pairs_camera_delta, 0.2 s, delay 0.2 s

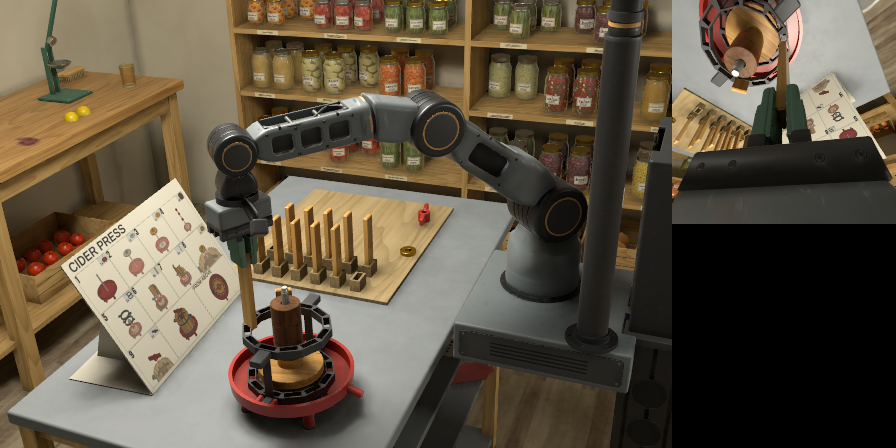R -154 53 1365, 5 90 43, -81 29 -51, 9. Base. Camera 971, -5 -90 -44

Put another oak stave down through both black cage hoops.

position x=+1 y=+46 z=+23 rotation rx=-0.2 ry=+0.0 rz=-0.4 grip=-3 | base forward=+0 left=+0 turn_left=+0.0
